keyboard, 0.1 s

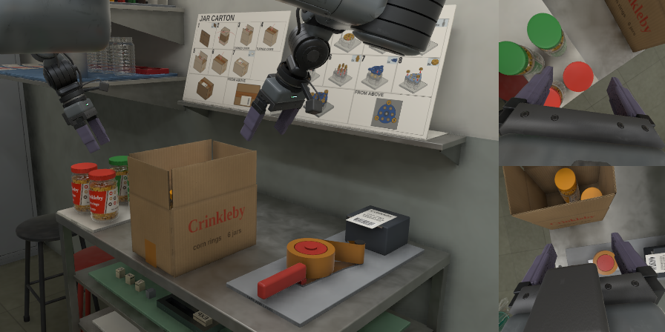R 35 195 1024, -37 85 38, 71 0 70, 94. L -415 293 1313, 43 91 1, 2 0 -100, 91. Base. Camera 525, 0 26 97, 100 -1 0

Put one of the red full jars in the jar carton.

-
